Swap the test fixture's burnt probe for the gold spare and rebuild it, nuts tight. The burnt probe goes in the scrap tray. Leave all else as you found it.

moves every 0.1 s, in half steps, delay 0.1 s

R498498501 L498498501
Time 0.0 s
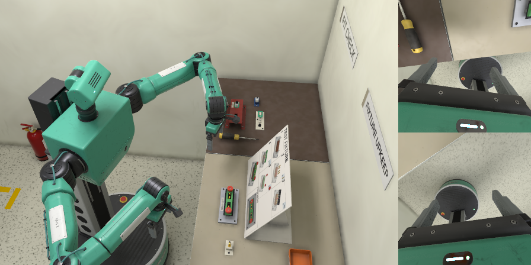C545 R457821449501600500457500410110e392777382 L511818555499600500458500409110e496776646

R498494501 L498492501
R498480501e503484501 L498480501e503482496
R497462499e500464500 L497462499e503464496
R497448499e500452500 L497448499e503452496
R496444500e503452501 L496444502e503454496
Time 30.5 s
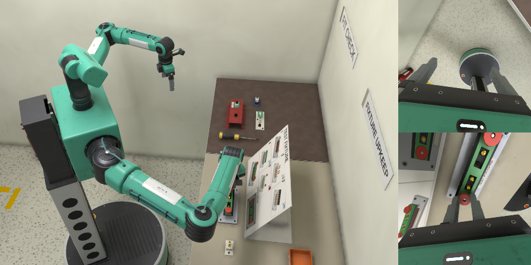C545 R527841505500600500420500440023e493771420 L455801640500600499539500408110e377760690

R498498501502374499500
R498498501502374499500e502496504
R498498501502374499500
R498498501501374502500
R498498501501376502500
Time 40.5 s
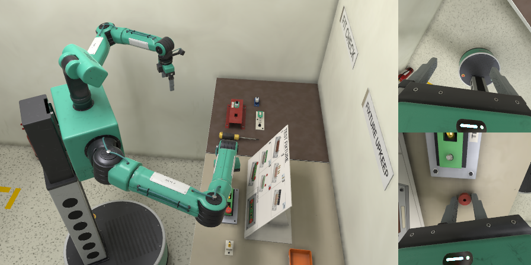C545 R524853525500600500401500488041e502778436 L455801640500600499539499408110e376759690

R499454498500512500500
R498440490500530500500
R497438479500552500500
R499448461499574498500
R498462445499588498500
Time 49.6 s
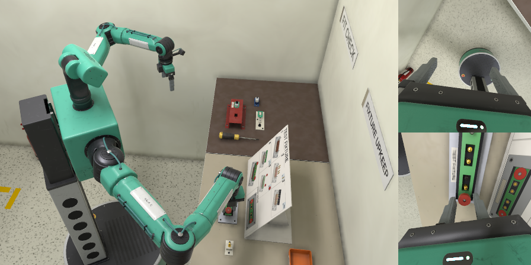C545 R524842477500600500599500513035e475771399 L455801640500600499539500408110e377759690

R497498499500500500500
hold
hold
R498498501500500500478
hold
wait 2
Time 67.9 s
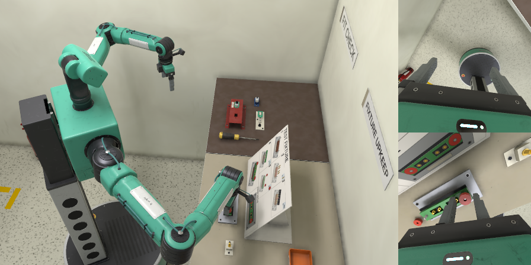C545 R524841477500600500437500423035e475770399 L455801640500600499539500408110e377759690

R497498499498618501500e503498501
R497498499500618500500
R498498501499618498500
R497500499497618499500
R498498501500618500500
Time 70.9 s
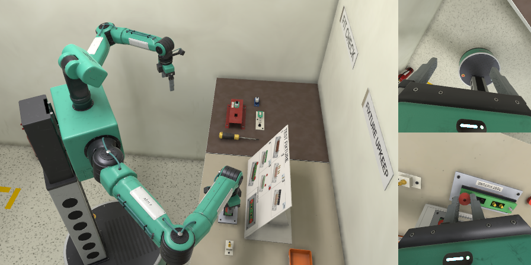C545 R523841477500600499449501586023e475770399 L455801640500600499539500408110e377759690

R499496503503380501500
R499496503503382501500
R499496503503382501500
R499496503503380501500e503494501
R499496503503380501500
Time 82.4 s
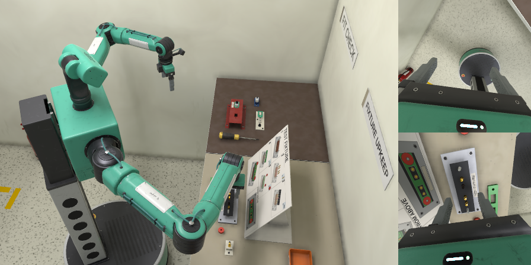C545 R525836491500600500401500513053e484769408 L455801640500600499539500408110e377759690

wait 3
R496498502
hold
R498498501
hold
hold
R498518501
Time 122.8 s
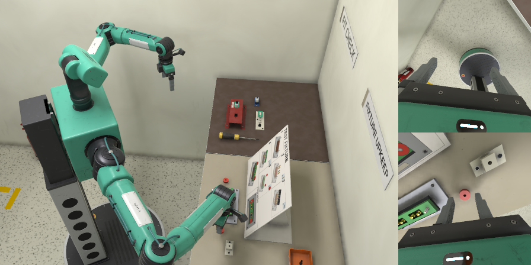C545 R516848460500600500457500410042e460769389 L455801640500600499539500408110e377759690

R497512499
R497524499
R497526499
R498518501
R498510501
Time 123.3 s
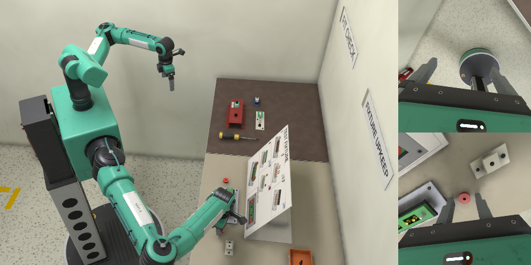C545 R515852460500600500456500410042e461770389 L455801640500600499539500408110e377759690

hold
hold
R497498499500500500471
hold
hold
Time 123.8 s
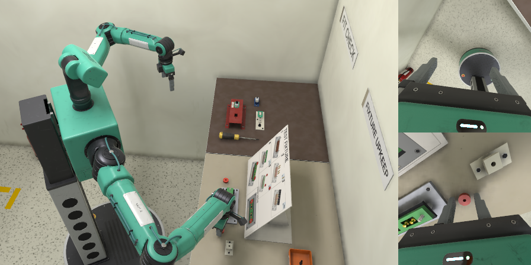C545 R515853460500600500456500410023e461770390 L455801640500600499539500408110e377759690

R498498501
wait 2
R498478501500494500500
R499458503500486500500
R502446510500464500500
R507444519500440500500
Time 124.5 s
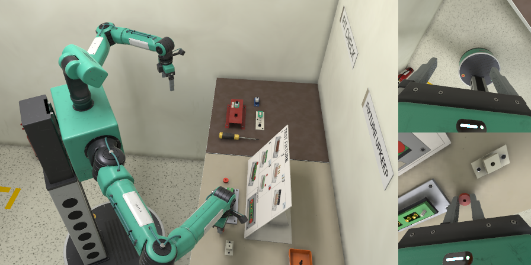C545 R516848460500600500463500407023e460769389 L455801640500600499539500408110e377759690

R512450530502420499500
R515458537502412499500e533496518
R518462542500408500500
R521462543500410500500
R518468542500426500500
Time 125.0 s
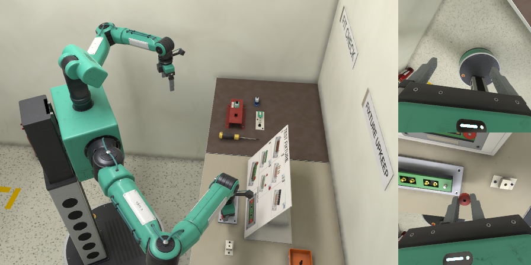C545 R520836469500600500536500407023e468768394 L455801640500600499539500408110e377759690

R516474539500444500500
R513484532500464500500
R508494523502482499500
R503500512502494499500
hold
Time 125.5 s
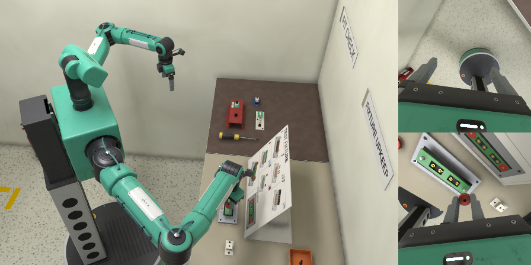C545 R523832477500600500567500426023e474769399 L455801640500600499539500408110e377759690

hold
hold
R497502499
R497506499
R497508499
R497510499
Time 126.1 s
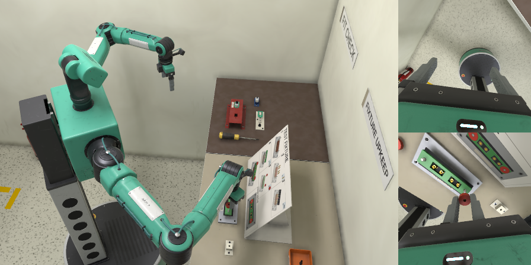C545 R523833477500600501567501426023e474769399 L455801640500600499539500408110e377759690

R497510499
R497510499
R500510500
R498510501
R498510501
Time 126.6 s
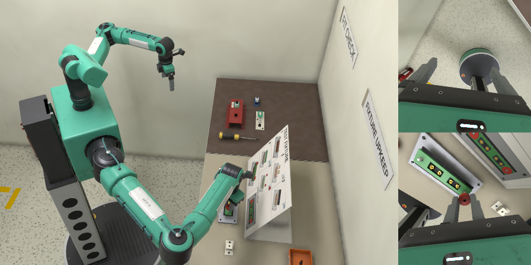C545 R524836477500600500567501426023e474770399 L455801640500600499539500408110e377759690

R498508501
R497508499
R497510499
R497510499
R498510501
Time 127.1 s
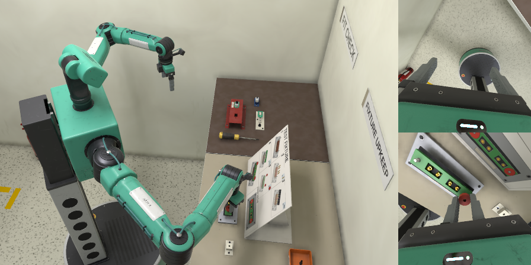C545 R524839477500600500567501426023e474771399 L455801640500600499539500408110e377759690

R498510501
R497510499
R497506499
R497504499
hold
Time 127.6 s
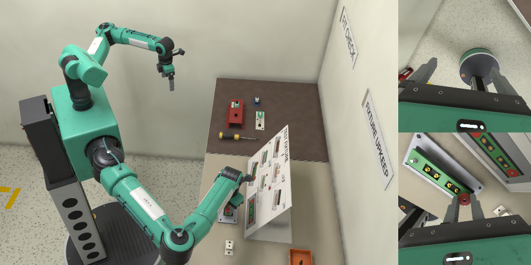C545 R524841477500600500567500426023e475771399 L455801640500600499539499408110e377759690

hold
R497504499499550498500
R497504499497600499500e504500503
R497506499498624501500
R497504499498626501500
R497504499498626501500
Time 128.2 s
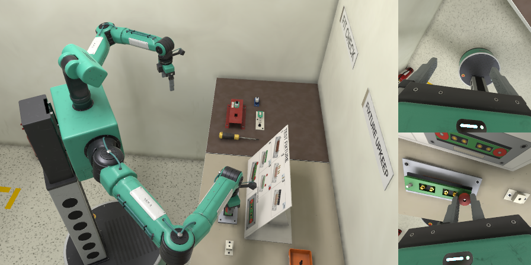C545 R524841477500600500507500400023e475771399 L455801640500600499539500408110e377759690

R497504499498626501500e503500501
R497504499498626501500
R497504499498628501500
R497504499497628499500
R497504499497628499500
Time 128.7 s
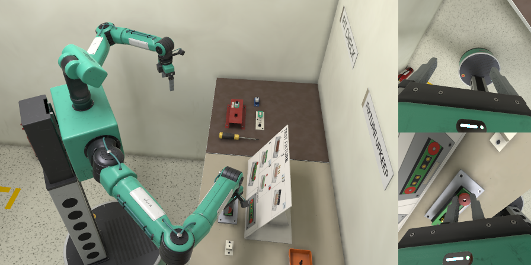C545 R524841477500600500413500450023e474772399 L455801640500600499539499408110e377759690

R497504499498626501500e504502503
R498504501500626500500
R498504501498626501500
R498504501498628501500
R498506501498626501500e504500503
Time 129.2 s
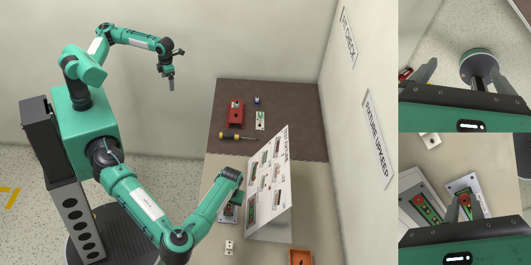C545 R523841477500600500418500557023e474773399 L455801640500600499539499408110e377759690

R498506501499626498500
R498506501497626499500
R498506501498626501500
R498504501498628501500
R498504501497628499500e503502501
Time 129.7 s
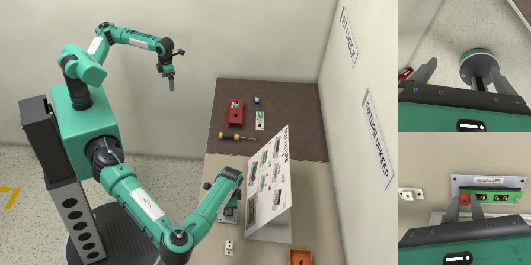C545 R523841477500600500515500599023e474773399 L455801640500600499539500408110e377759690

R498504501497626499500
R498504501498626501500
R498504501500628500500e504500503
R498504501498618501500
R498504501498576501500
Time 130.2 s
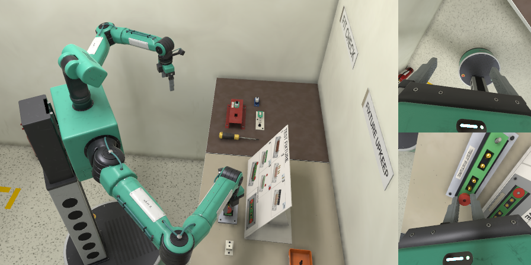C545 R523842477500600500596500529023e474773399 L455801640500600499539499408110e377759690

R498504501500530500500
hold
R498504501500502500500
hold
hold
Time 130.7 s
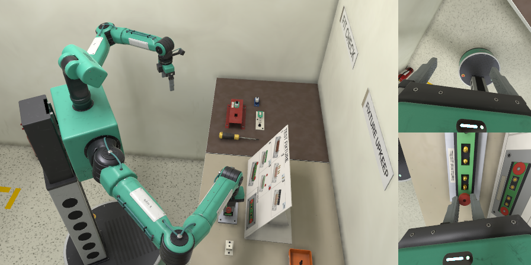C545 R523842477500600500600500506023e475773399 L455801640500600499539500408110e377759690

R498498501
hold
hold
hold
R498498501500500500512
hold
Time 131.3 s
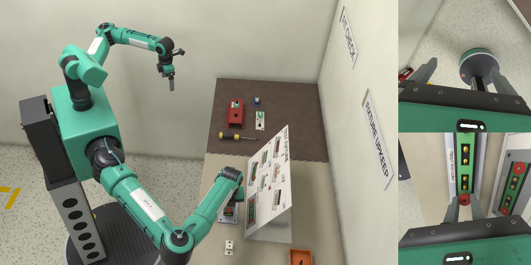C545 R523842477500600500600500506023e474773399 L455801640500600499539500408110e377759690

hold
hold
R499498498500496500500
R497500499500460500500
R497504499502412499500
R497504499502384499500
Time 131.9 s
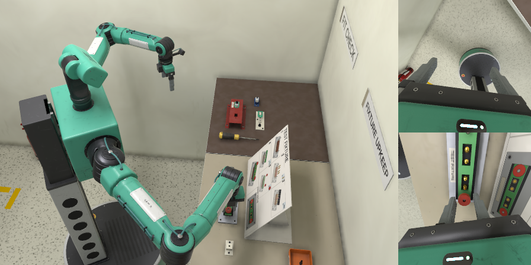C545 R523842477500600500597500525035e474773399 L455801640500600499539500408110e377759690

R497500499500376500500
R497498499500374500500
R498498501501374502500e506494504
R497498499503374501500
R498496501502374499500
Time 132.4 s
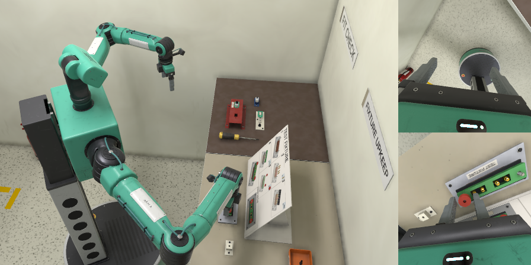C545 R523842477500600500520500598035e475773399 L455801640500600499539500408110e377760690

R497498499502376499500
R497498499502376499500
R499498498500376500500
R499496498500374500500e504496503
R498496501501374502500
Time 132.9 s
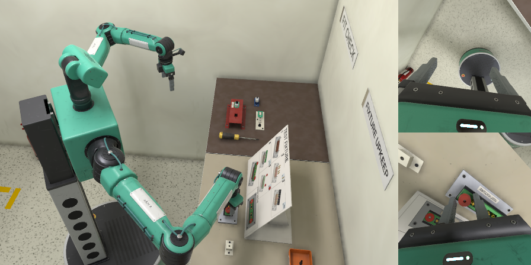C545 R523842477500600500421500561035e474773399 L455801640500600499539500408110e377759690

R498498501503376501500
R498500501503376501500
R499498498502374499500e504494503
R499496498502374499500
R498496501500374500500
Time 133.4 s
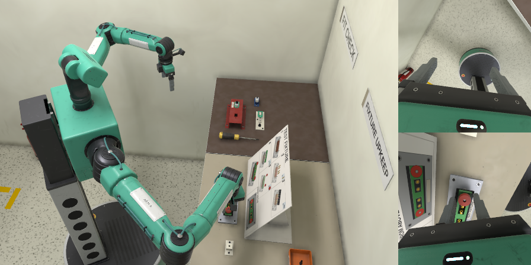C545 R524842477500600500411500454035e474771399 L455801640500600499539500408110e377759690

R498498501500376500500
R498498501500376500500
R499498498501376502500
R498498501501374502500e506492504
R498498501503374501500
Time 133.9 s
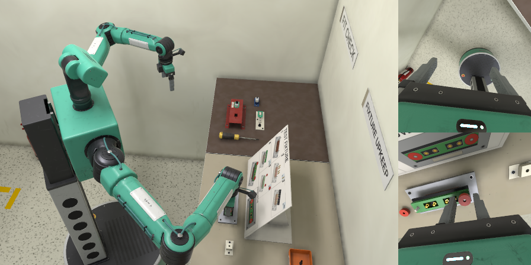C545 R524842477500600500502500400035e475771399 L455801640500600499539500408110e377759690

R498496501502378499500
R497498499500416500500
R497498499500462500500
R498498501
hold
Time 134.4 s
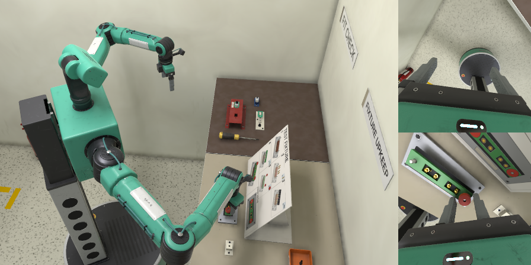C545 R524842477500600500568500427035e475771399 L455801640500600499539500408110e377759690

R498498501500500500478
hold
hold
R497498499
R497498499499504498500
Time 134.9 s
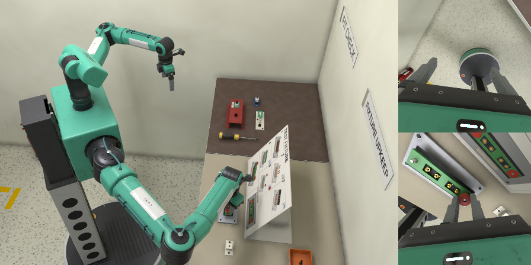C545 R524842477500600500568500427024e475771399 L455801640500600499539500408110e377759690

R497498499499542498500
R497498499500588500500
R497498499498618501500
R497498499498624501500
R497498499499624498500e504496503
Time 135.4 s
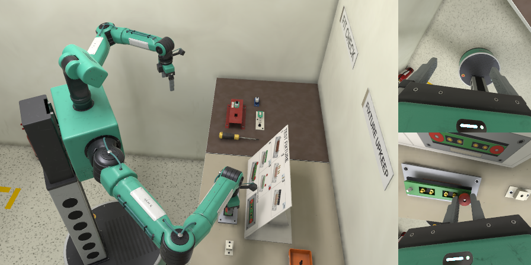C545 R524842477500600500500500400023e475772399 L455801640500600499539500408110e377759690

R497498499499626498500
R497498499498626501500
R497498499500626500500
R497498499500626500500
R497498499498626501500
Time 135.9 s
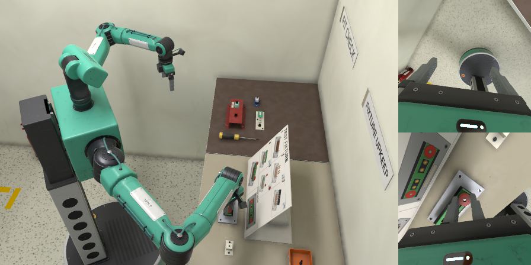C545 R524842477500600500410500457023e474772399 L455801640500600499539500408110e377759690

R498498501497624499500
R498498501497624499500e507498506
R498498501500626500500
R498498501499626498500
R498498501499624498500
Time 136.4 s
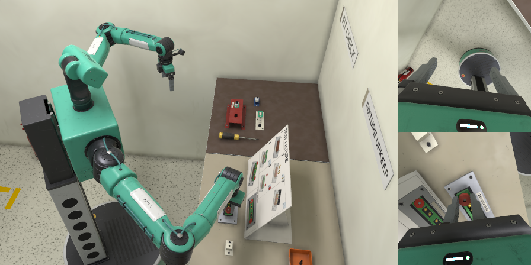C545 R523842477500600500422500563023e474772399 L455801640500600499539500408110e377760690

R498498501499624498500
R498498501497626499500e504502503
R498498501498626501500
R498498501498626501500
R498498501497626499500e504502503
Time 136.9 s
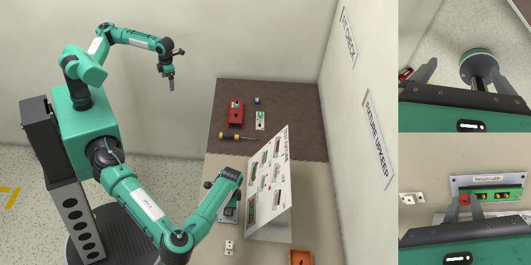C545 R523842477500600501523499597023e474773399 L455801640500600499539500408110e377759690

R498498501497626499500
R498498501498624501500
R498498501498624501500
R498498501498622501500e507498506
R498498501498586501500
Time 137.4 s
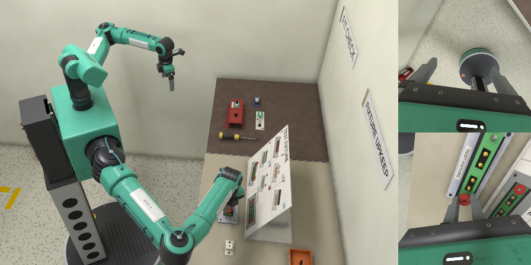C545 R523842477500600500597500523023e474773399 L455801640500600499539500408110e377759690

R498498501500538500500
hold
hold
R498498501500500500512
hold
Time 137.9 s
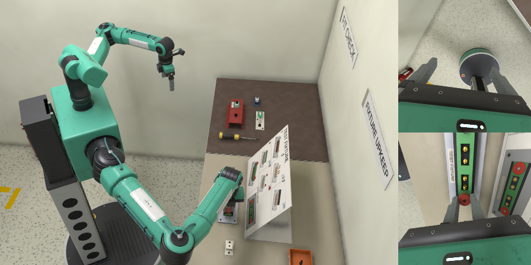C545 R523842477500600500600500506023e474773399 L455801640500600499539500408110e377759690

hold
hold
R499498498500496500500
R497498499500458500500
R497498499501412502500
R497498499501384502500
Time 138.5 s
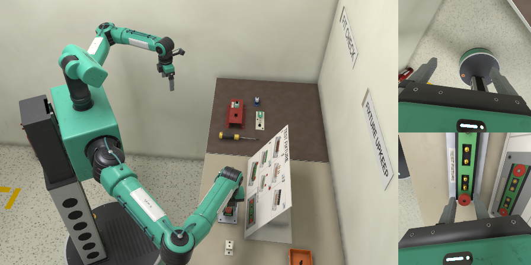C545 R523842478500600500597500525035e475773399 L455801640500600499539500408110e377759690

R497498499502376499500
R497498499502374499500
R497498499502374499500e504494503
R498498501500374500500
R498498501500374500500
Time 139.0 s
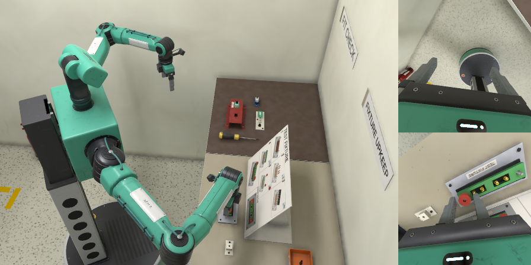C545 R523842477500600500520500598035e475772399 L455801640500600499539500408110e377759690

R497500499501374502500
R499498498503374501500
R499498498502376499500
R497498499502376499500e504494503
R497498499502376499500
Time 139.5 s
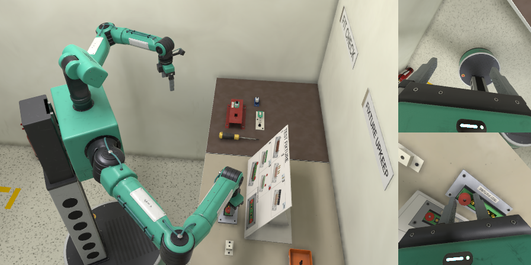C545 R523842477500600500421500561035e474772399 L455801640500600499539500408110e377759690

R500498500503374501500
R498498501501374502500
R498498501500374500500
R498498501502376499500e504496503
R497498499502376499500
